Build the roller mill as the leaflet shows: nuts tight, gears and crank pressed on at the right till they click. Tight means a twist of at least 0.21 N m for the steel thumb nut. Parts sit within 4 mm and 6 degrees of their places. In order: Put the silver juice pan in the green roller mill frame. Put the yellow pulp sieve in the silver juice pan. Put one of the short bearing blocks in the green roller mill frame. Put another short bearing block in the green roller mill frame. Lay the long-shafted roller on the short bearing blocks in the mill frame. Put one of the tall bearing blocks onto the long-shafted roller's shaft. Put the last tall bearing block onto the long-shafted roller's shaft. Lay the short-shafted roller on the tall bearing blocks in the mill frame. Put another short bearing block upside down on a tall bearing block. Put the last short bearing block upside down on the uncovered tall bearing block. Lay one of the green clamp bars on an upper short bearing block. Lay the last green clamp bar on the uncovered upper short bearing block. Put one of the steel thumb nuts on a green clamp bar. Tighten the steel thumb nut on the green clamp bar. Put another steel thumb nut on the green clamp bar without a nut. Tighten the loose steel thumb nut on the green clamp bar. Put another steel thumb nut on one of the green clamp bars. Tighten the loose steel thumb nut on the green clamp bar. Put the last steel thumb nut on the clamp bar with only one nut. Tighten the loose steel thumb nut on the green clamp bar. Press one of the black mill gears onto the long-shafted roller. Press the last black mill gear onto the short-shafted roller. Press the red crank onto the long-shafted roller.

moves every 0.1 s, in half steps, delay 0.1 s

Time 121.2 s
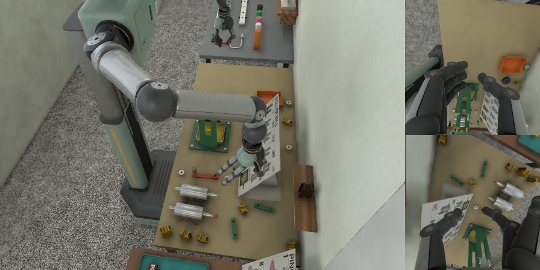C551 R528738397500600500405500470038t500471645i523603629m500527646r477603629e463637386 L514734594500600500599500486020t500520645i523482647m500482647r477482647e472640648

R490602500
R490606500500502498500
R490612500
R494610499
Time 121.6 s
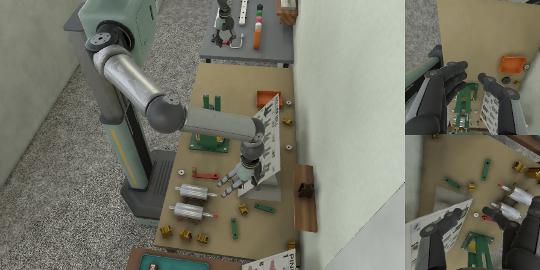C551 R526761397499600500404500470038t500471645i523603629m500527646r477603629e467650388 L514734594500600500599500486020t500520645i523482647m500482647r477482647e472639648

R493604497
R491594497
R492578499
R494564501
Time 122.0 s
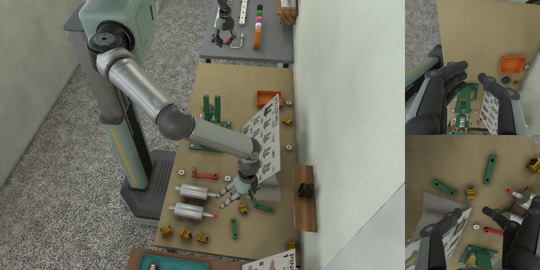C551 R525783396499600500404499471038t500471645i523603629m500527646r477603629e470662394 L514734594500600500599500486020t500520645i523482647m500482647r477482647e472639648

R498550500498502498500
R498540500
R498532500500500498500
R496528501
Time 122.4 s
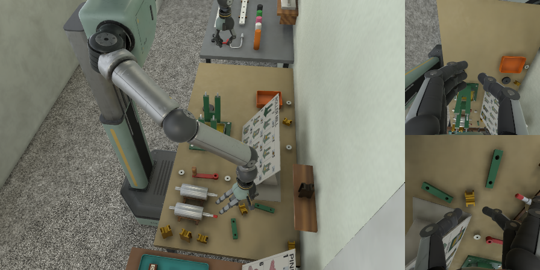C551 R525793396500600500404499471038t500471645i523603629m500527646r477603629e472669397 L514734594500600500599500486020t500520645i523482647m500482647r477482647e472639648

R498522500
R498518500
R500514500
R498514500
